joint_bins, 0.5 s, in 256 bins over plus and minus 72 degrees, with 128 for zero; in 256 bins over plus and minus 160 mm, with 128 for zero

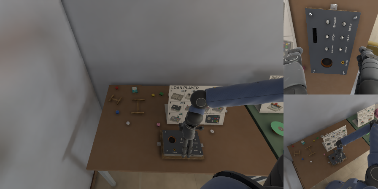R joints 70 66 -108 128 -65 -29 -19, 440 -366 84, 1 -1 -100, -97 25 -1, 152, tips 0 -98 173, 15 97 175, -15 97 175. Torso joints 909. Base. Camera 133 -27 923, 66 -15 -74, -23 -97 0

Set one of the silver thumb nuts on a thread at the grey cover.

130 128 127 129 127 129 129 255 128 128 128 128 128 128 128 128 128 128 128 128 128
